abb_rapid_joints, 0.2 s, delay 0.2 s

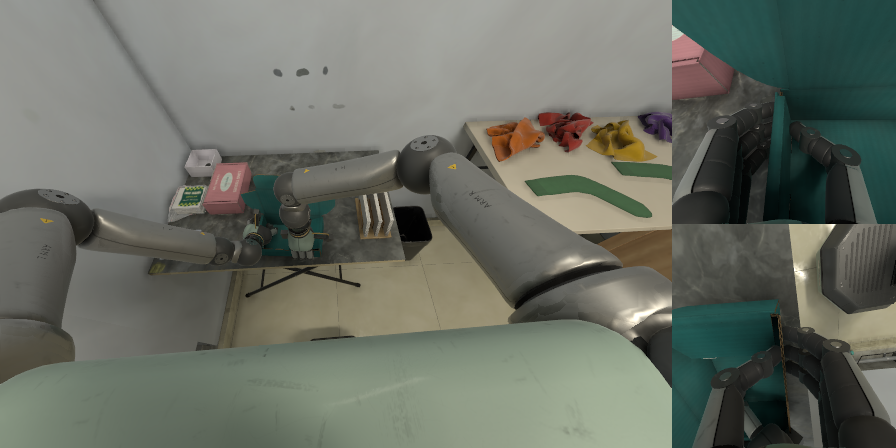R joints 79 -3 -110 77 -68 -9 -2, 469 73 64, 4 0 -100, -99 11 -4, 0, tips 0 -9 141, 23 5 145, 0 5 145, -23 6 145. L joints 77 37 -140 97 12 -56 -165, 603 233 35, 79 5 -61, -10 -97 -20, 7, tips 0 14 143, 23 -14 146, 0 -11 145, -23 -5 147. Torso joints 779. Camera 122 -4 752, 54 -4 -84, -8 -100 0
T_ROB_R: MoveAbsJ [79.4,-3.4,-110.2,77.4,-68.1,-8.6,-2.3], vmax, fine, tool0;
T_ROB_R: g_MoveTo 0.0;
T_ROB_R: Set_thumb [0.0,-9.3,141.4];
T_ROB_R: Set_index [23.0,5.5,145.4];
T_ROB_R: Set_middle [0.0,5.4,145.0];
T_ROB_R: Set_ring [-23.0,5.5,145.3];
T_ROB_L: MoveAbsJ [76.7,36.7,-139.7,97.4,12.3,-56.3,-164.8], vmax, fine, tool0;
T_ROB_L: g_MoveTo 7.5;
T_ROB_L: Set_thumb [0.0,14.4,142.7];
T_ROB_L: Set_index [23.0,-13.7,145.6];
T_ROB_L: Set_middle [0.0,-10.8,144.9];
T_ROB_L: Set_ring [-23.0,-5.1,146.7];
Set_torso [778.7];

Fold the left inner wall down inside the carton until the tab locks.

T_ROB_R: MoveAbsJ [79.0,-3.5,-110.6,76.5,-67.7,-8.5,-2.9], vmax, fine, tool0;
T_ROB_R: Set_thumb [0.0,6.1,134.0];
T_ROB_R: Set_index [23.0,-5.2,140.6];
T_ROB_R: Set_middle [0.0,-6.1,139.4];
T_ROB_R: Set_ring [-23.0,-4.5,140.9];
T_ROB_L: MoveAbsJ [74.2,33.3,-146.0,93.4,28.2,-57.5,-171.2], vmax, fine, tool0;
T_ROB_L: g_MoveTo 0.0;
T_ROB_L: Set_thumb [0.0,9.6,141.3];
T_ROB_L: Set_index [23.0,-11.3,145.1];
T_ROB_L: Set_middle [0.0,-9.3,144.7];
T_ROB_L: Set_ring [-23.0,3.2,144.2];
